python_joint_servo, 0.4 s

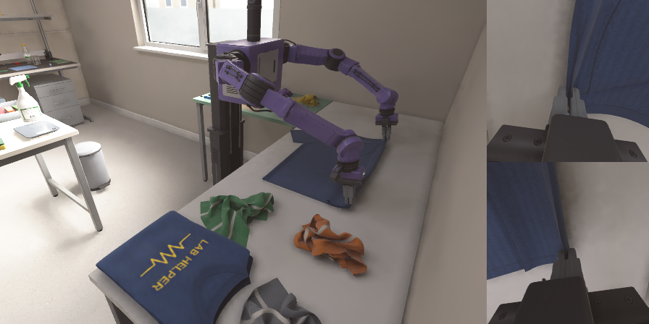R joints 91 40 59 69 -70 -59 -41, 637 -315 824, 23 -1 -97, 97 -5 23, 4. L joints 86 34 63 55 -63 -61 -56, 671 309 824, 23 -1 -97, -97 6 -23, 8. Torso joints 778. Base. Camera 722 -1154 1416, -46 73 -50, 85 53 0
right.servo_j([1.582, 0.705, 1.029, 1.206, -1.224, -1.026, -0.719])
right.gripper.move(0.004)
left.servo_j([1.505, 0.587, 1.106, 0.962, -1.106, -1.064, -0.972])
left.gripper.move(0.008)
torso.move(0.778)
base.move(0.000, 0.000, 0.000)

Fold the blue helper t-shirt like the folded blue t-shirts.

right.servo_j([1.504, 0.639, 1.078, 1.064, -1.206, -1.013, -0.790])
right.gripper.move(0.001)
left.servo_j([1.432, 0.491, 1.138, 0.776, -1.063, -1.053, -1.067])
